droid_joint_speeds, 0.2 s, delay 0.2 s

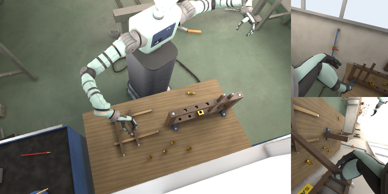R joints -1 80 25 90 133 -71 -87, 479 -529 268, 74 -20 -64, 21 98 -7, 11, tips 12 27 105, 18 52 104, 3 51 102. L joints -3 71 45 114 129 -77 74, 408 386 384, 23 -84 -50, -97 -26 0, 56, tips 13 -5 104, 18 -74 106, 4 -74 105. Torso joints 248. Base. Camera 710 -614 1224, -33 26 -91, 60 80 1

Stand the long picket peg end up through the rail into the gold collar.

[1.16, 0.03, -0.79, -0.22, -0.08, -0.16, -0.26, 1.00, 0.000, 0.000, 0.000, 0.000, 0.000, 0.000, 0.000, 0.000, 0.000, 0.00, 0.00, 0.00, 0.00, 0.00, 0.00, 0.00, 0.30, 0.000, 0.000, 0.000, 0.000, 0.000, 0.000, 0.000, 0.000, 0.000, 0.000, 0.000, 0.000, 0.00]
